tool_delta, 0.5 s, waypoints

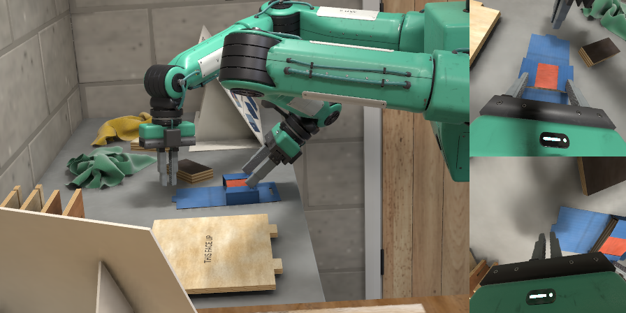R -174 537 1575, -5 99 -13, 92 10 39, 10. L 2 539 1584, -74 68 -5, -6 0 100, 79. Base. Camera 582, -2 30 95, 100 6 0

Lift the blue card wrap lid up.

R500495532506515535490 L496499504501498501501 B500500500
